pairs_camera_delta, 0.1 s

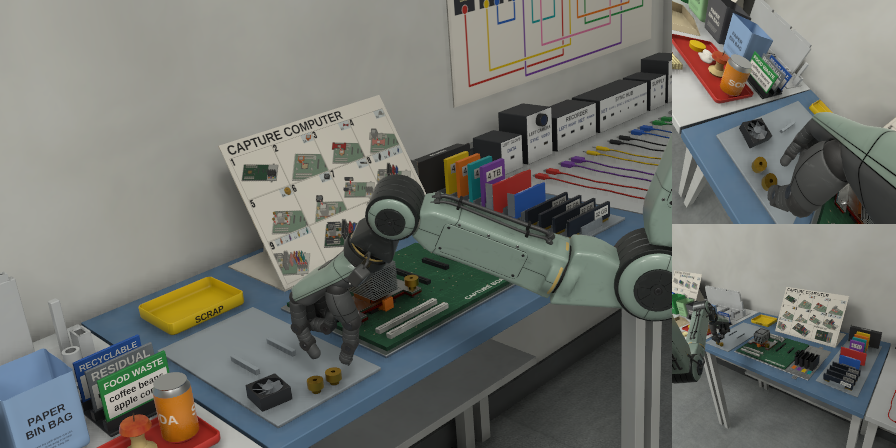R -10 187 1289, 12 92 36, -87 -8 49, 19, tips 19 30 148, 20 83 150, 8 52 89, -14 49 79. Base. Camera 1493, -11 -93 -36

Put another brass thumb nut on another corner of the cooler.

position x=+1 y=+4 z=+0 rotation rx=-0.3 ry=-0.1 rz=-0.1 grip=+1 thumb thumb_x=+0 thumb_y=+0 thumb_z=+0 index index_x=+0 index_y=+0 index_z=+0 middle middle_x=+0 middle_y=+0 middle_z=+0 ring ring_x=+0 ring_y=+0 ring_z=+0 | base forward=+0 left=+0 turn_left=+0.0
